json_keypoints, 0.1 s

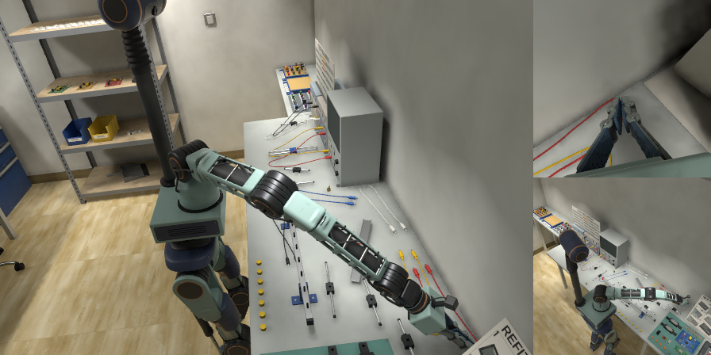R 715 -466 51, 68 -25 -69, -34 -94 0, 2. Base. Camera 263 -1025 994, -1 84 -55, 99 -6 -10
{"arm": {"points": [634.0, -436.0, 134.3, 719.1, -455.3, 51.2, 711.4, -476.2, 51.2]}, "base": [0.0, 0.0, 0.000]}

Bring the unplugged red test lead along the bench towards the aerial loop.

{"arm": {"points": [632.7, -416.2, 177.0, 716.9, -435.8, 93.2, 710.0, -454.6, 93.1]}, "base": [-0.1, 0.2, 0.000]}
